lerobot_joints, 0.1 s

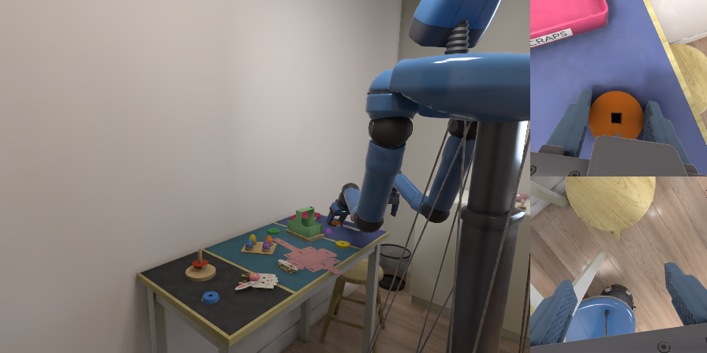R joints 21 10 105 1 -106 170, 488 -365 32, 14 -3 -99, -18 -98 1, 94. L joints -37 20 80 -13 -68 22, 589 -105 20, 55 -16 -82, -28 -96 0, 57. Torso joints 646. Base. Camera -504 1023 554, 82 -54 -20, -55 -84 0
{"right_j1.pos": 20.7, "right_j2.pos": 9.7, "right_j3.pos": 104.5, "right_j4.pos": 1.2, "right_j5.pos": -106.0, "right_j6.pos": 169.8, "right_grip.pos": 100, "left_j1.pos": -36.5, "left_j2.pos": 20.3, "left_j3.pos": 80.4, "left_j4.pos": -12.5, "left_j5.pos": -67.9, "left_j6.pos": 21.8, "left_grip.pos": 61, "t1.pos": 645.7, "forward.pos": 0.0, "left.pos": 0.0, "turn_left.pos": 0.0}

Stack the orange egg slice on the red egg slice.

{"right_j1.pos": 20.7, "right_j2.pos": 9.7, "right_j3.pos": 104.6, "right_j4.pos": 1.2, "right_j5.pos": -106.1, "right_j6.pos": 169.8, "right_grip.pos": 100, "left_j1.pos": -36.6, "left_j2.pos": 20.1, "left_j3.pos": 81.7, "left_j4.pos": -12.5, "left_j5.pos": -68.9, "left_j6.pos": 21.6, "left_grip.pos": 57, "t1.pos": 645.7, "forward.pos": 0.0, "left.pos": -0.1, "turn_left.pos": 0.0}
